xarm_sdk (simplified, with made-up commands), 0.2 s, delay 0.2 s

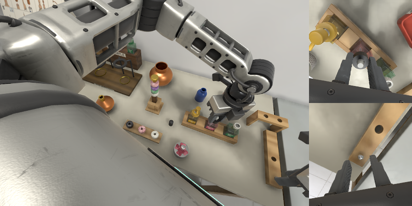R 349 -265 60, 0 0 -100, 86 -51 0, 35. L 391 -15 90, 0 0 -100, 70 -71 0, 28. Base. Head 37 57. Camera 96 42 504, 43 33 -84, 60 -80 0
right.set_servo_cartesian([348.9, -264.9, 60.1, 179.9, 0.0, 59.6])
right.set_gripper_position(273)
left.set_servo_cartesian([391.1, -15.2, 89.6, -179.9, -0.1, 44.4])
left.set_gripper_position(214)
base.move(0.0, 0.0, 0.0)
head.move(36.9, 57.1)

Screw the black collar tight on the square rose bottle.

right.set_servo_cartesian([349.0, -264.9, 60.1, 180.0, 0.0, 59.6])
left.set_servo_cartesian([391.6, -16.0, 89.5, -179.9, -0.1, -4.9])
left.set_gripper_position(173)
base.move(0.1, 0.0, 0.0)
